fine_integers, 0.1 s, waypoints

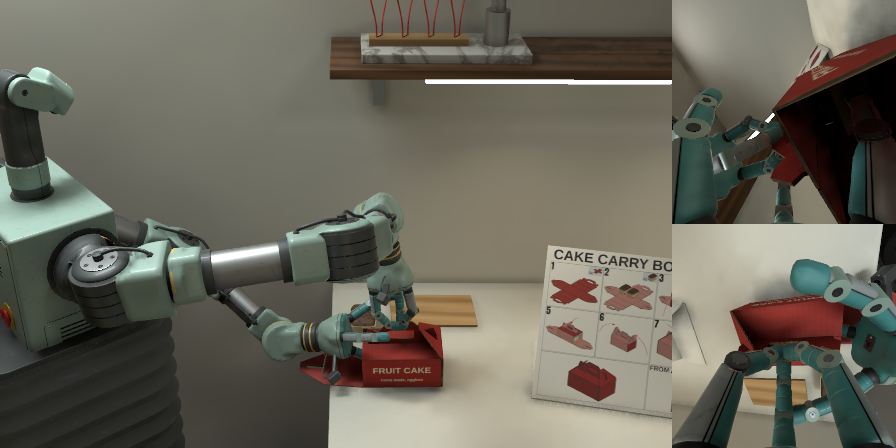R 595 -288 125, 13 -15 -98, -16 97 -17, 0, tips 0 -6 145, 7 2 144, -9 5 145. L 581 -283 105, 62 -76 21, 14 -16 -98, 142, tips 0 82 147, 71 -41 147, -71 -41 146. Base. Camera -366 -1282 1102, 55 68 -48, 78 -63 0
59514,-28778,12506,-2652,30078,-2492,0,0,-637,14548,667,173,14383,-923,516,14542,58116,-28350,10535,-5665,16037,-19757,14210,0,8174,14745,7085,-4111,14680,-7125,-4141,14647,0,0,0

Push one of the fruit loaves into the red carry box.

59490,-28775,12544,-2648,30066,-2510,447,0,854,13655,-980,-609,13281,941,-794,13176,57468,-27746,10511,-5654,16015,-19753,14163,0,8219,14731,7074,-4114,14686,-7113,-4143,14653,19,-32,-3
